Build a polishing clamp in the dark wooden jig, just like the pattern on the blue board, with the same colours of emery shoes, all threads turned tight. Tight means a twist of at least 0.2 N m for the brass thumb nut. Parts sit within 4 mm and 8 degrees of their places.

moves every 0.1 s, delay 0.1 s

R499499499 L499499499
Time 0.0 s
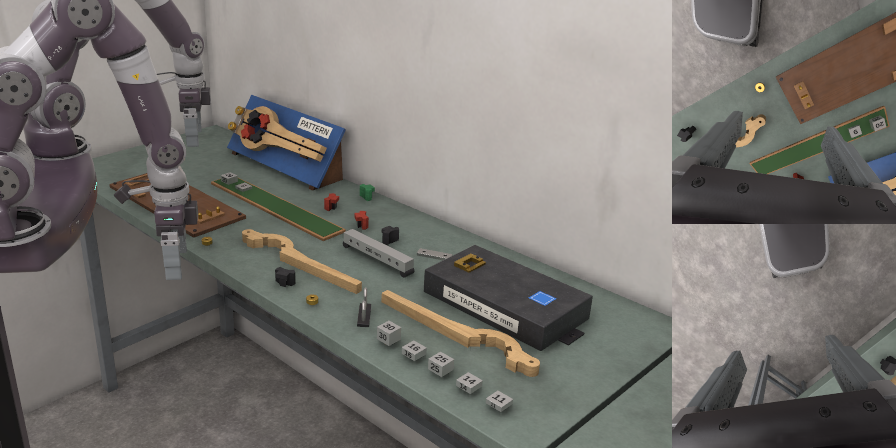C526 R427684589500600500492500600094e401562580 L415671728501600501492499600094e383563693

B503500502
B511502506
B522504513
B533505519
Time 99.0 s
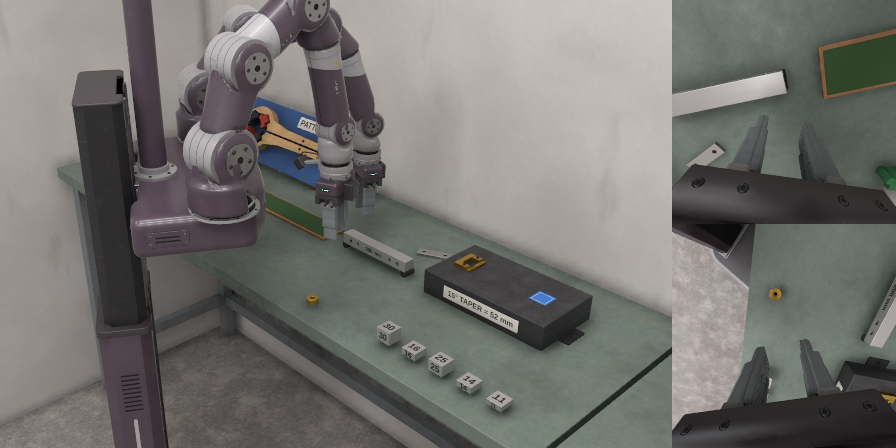C526 R502692638500600500542500591038e485569622 L524715715499600500472499596038e493597703

L562499469499531499500
L562499470499531498500
L556504473500527498500
L544514478500522499500
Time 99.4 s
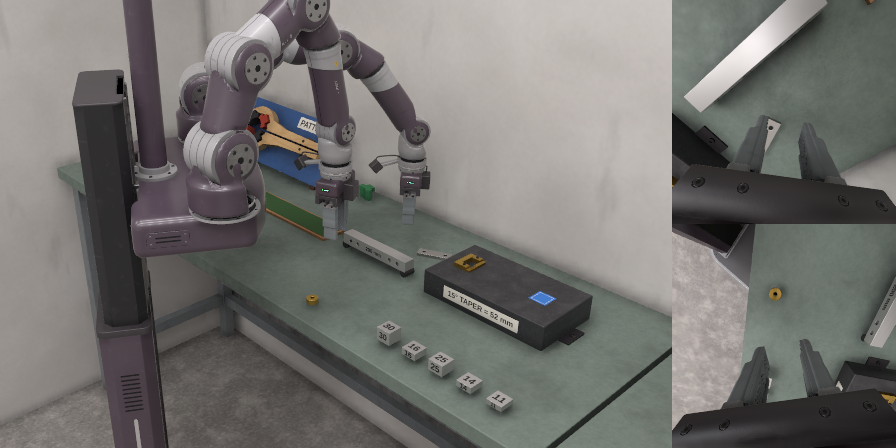C526 R502692638500600500542500591038e485568622 L550715702499600500516500599038e503608694

L529521485500515499500
L514525493499507499500
L504520498
L500511499
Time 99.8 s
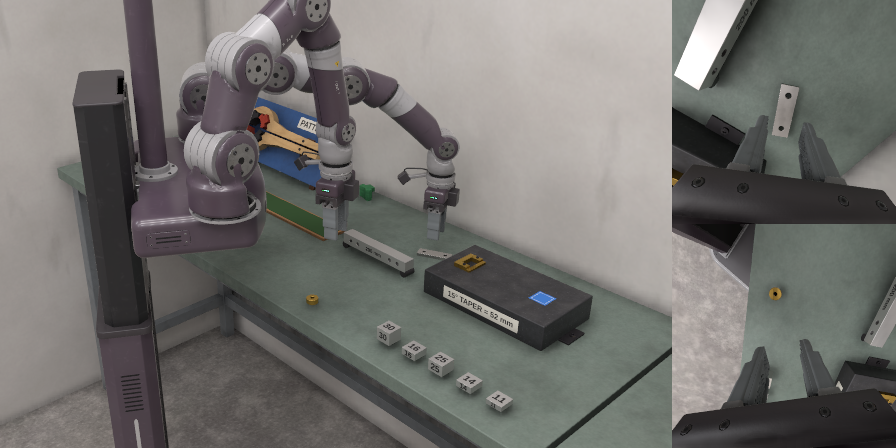C526 R502692638500600500542500591038e485568622 L564722696499600500538500593038e508625689

hold
hold
hold
L499499500
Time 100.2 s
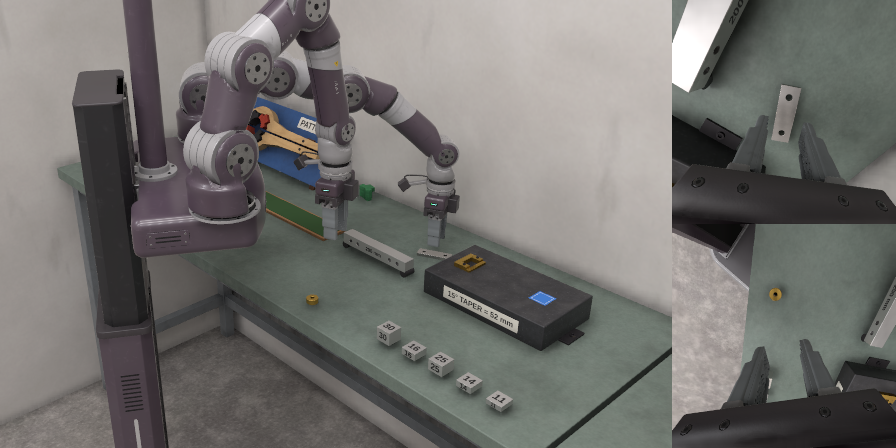C526 R502692638500600500542500591038e485568622 L564725696500600500538500593038e508628689

hold
L498499501
hold
hold
hold
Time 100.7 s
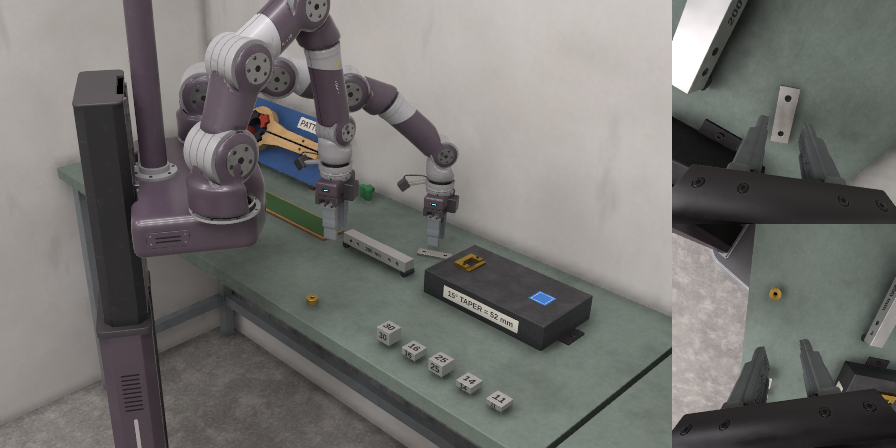C526 R502692638500600500542500591038e485568622 L564726696500600500538501593038e508628690

L499509499500501499506
L498519499
L498523500500500500500
L499520500
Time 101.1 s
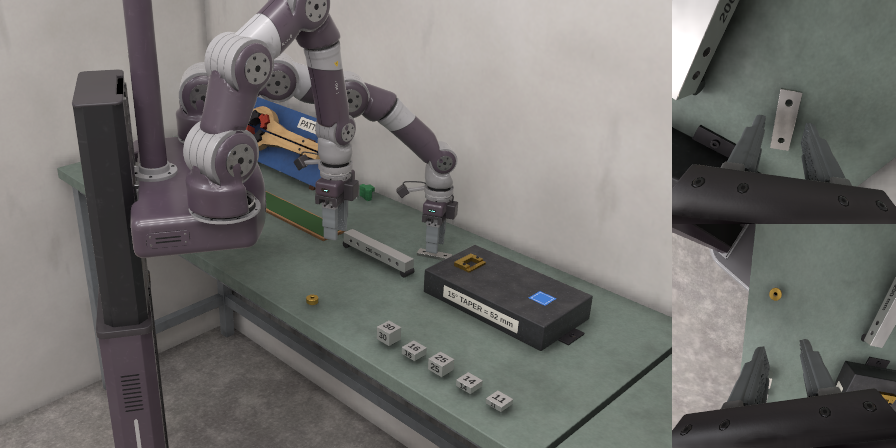C526 R502692638500600500542500591038e485568622 L564731696500600500539500592044e508632689

L499512500
hold
hold
hold
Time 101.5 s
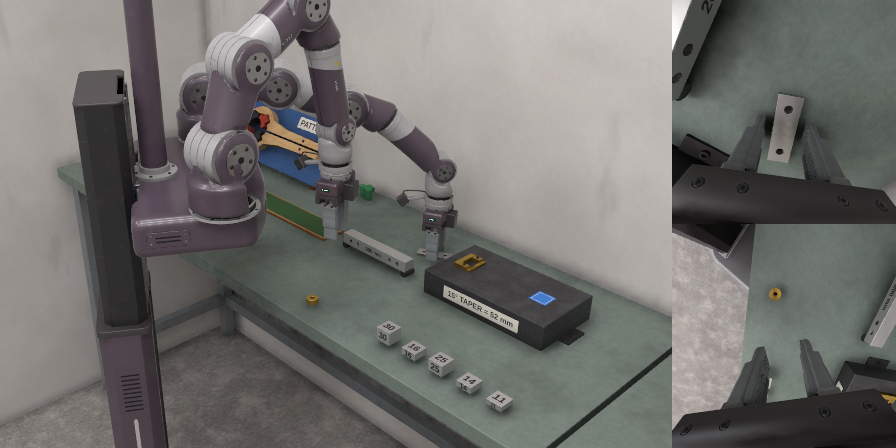C526 R502692638500600500542500591038e485568622 L564735696500600500538500592044e507638690

hold
L499499499501500500460
L499499499501500500460
L499499499500500500471
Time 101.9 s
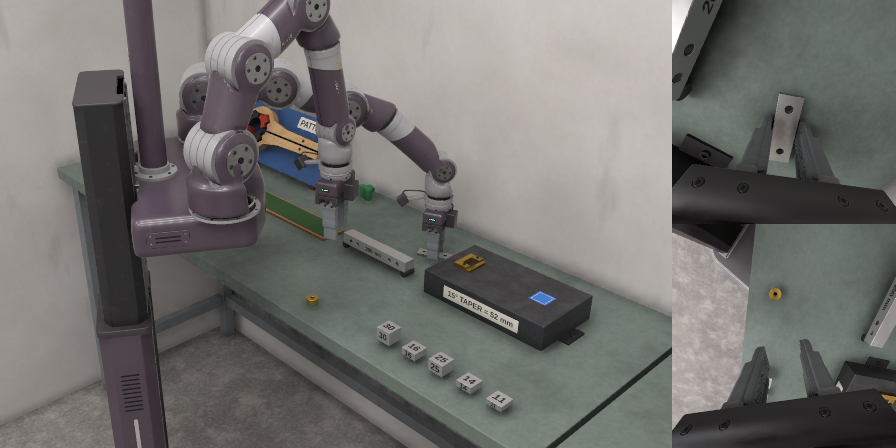C526 R502692638500600500542500591038e485568622 L564735696500600500538500592025e507638689

hold
L498497500
L499487500
L500474500
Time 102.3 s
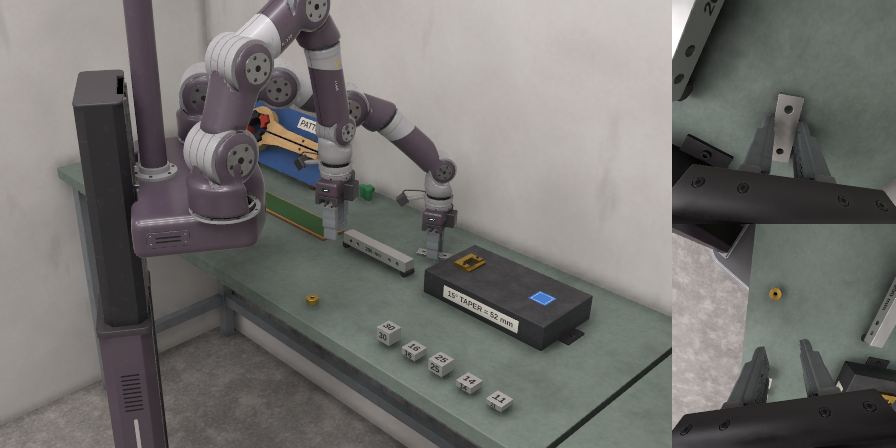C526 R502692638500600500542500591038e485568622 L563735696500600500538500592025e507638689

L499461499
L498455499
L499459499
L499470500
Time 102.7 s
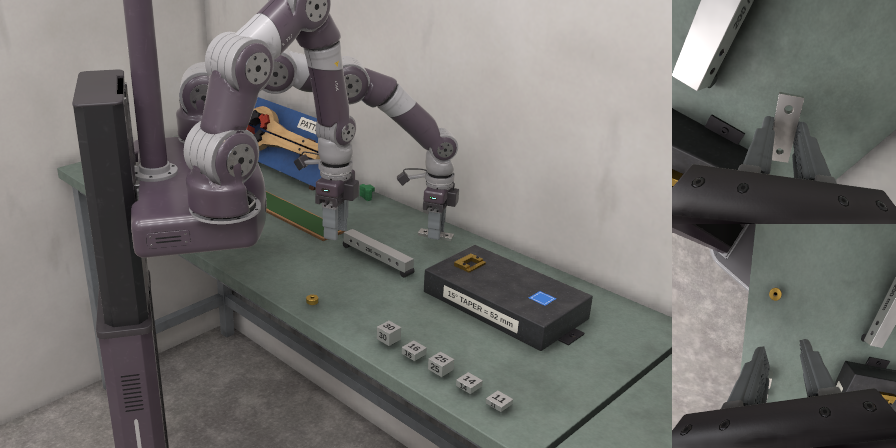C526 R502692638500600500542500591038e485568622 L564719696500600500538500592025e507623689

L499483500
hold
hold
hold
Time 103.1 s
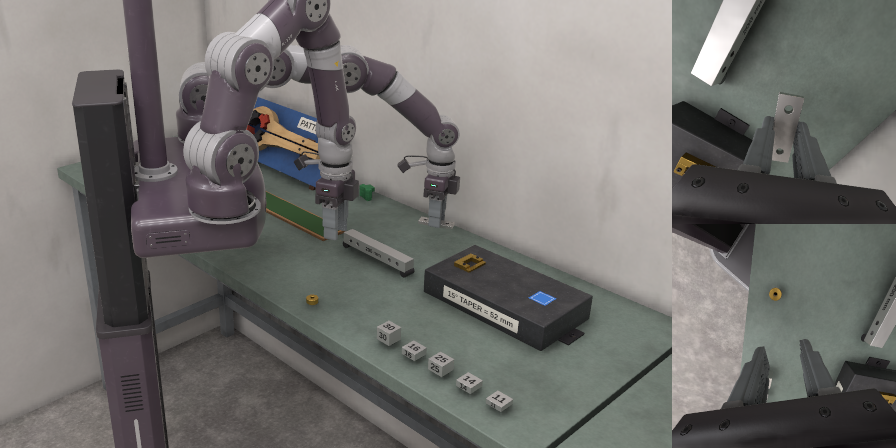C526 R502692638500600500542500591038e485568622 L564714696500600500538500592025e507617689

hold
B498504503
B495510507
B490518512
B486526517
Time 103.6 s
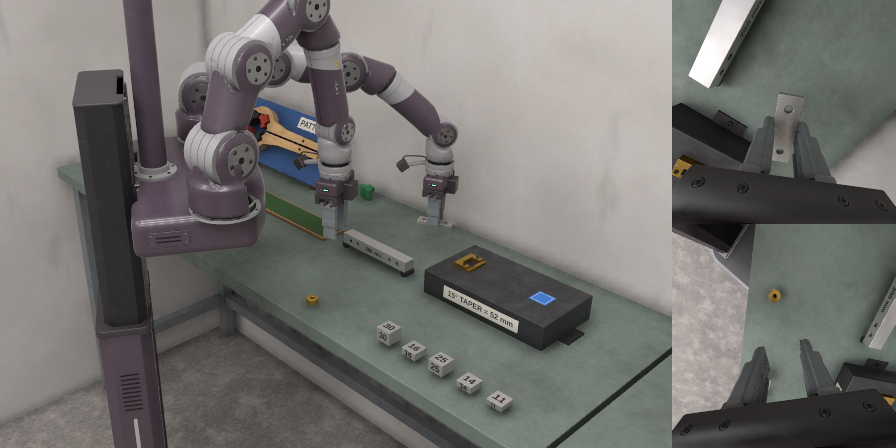C526 R501692639500600500542500591038e484568624 L562714698500600500538500593025e505617692

B482533522
B479539526
B475544530
B472550533
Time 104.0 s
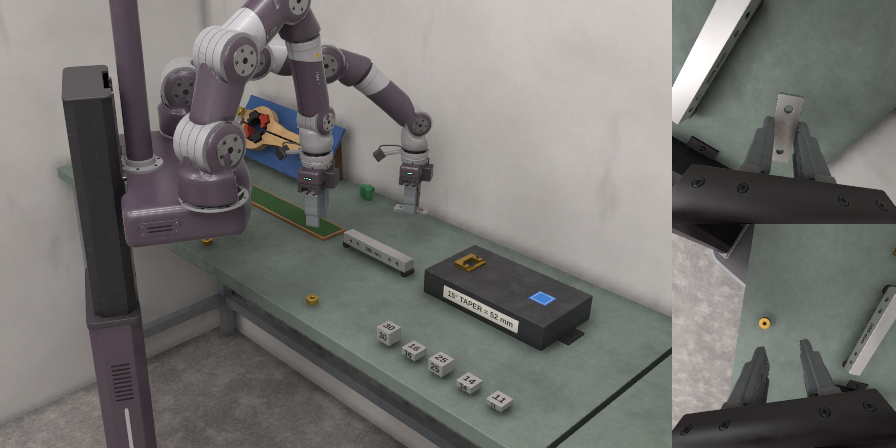C526 R490692656500600500536500593038e474568638 L547713718500600500532500595025e491616708

B470554536
B468557539
B466560541
B465562542
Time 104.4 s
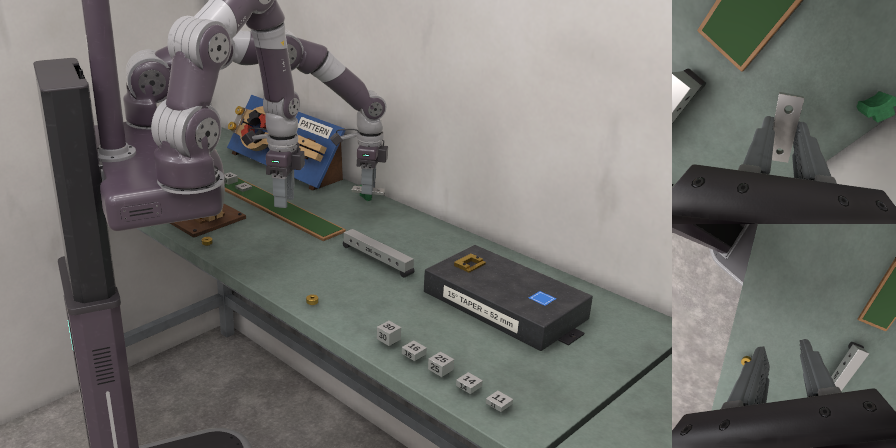C526 R469692681500600500526500597038e455568662 L520714749500600500522500598025e465617733

B465563542
B465562542
B465562542
B466559541
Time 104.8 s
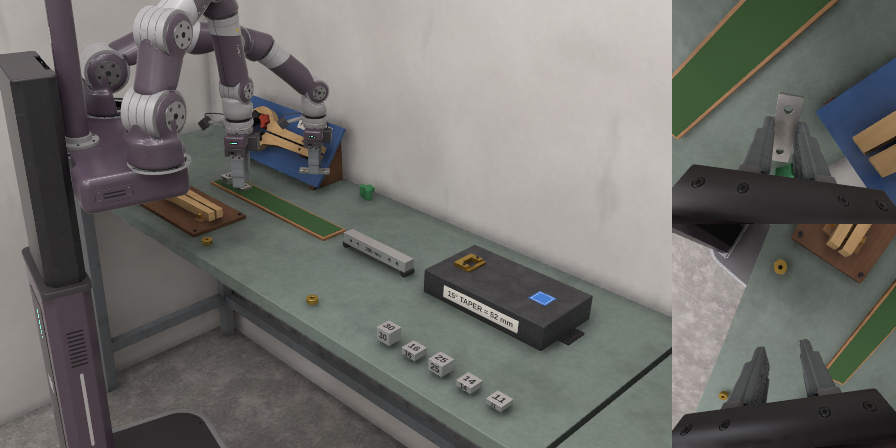C526 R441692709500600500514500599038e430568688 L483714783500600500509500600025e431617759

L500498498 B467557539
B470553536
B473549533
B476544529
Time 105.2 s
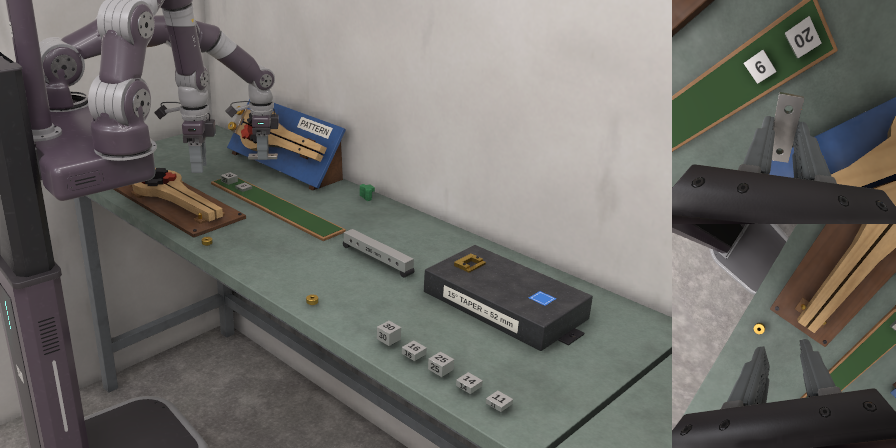C526 R413692731500600500502500600038e404568708 L445714809500600500498500600025e397617779

B479538525
B483531521
B487524517
B491517511
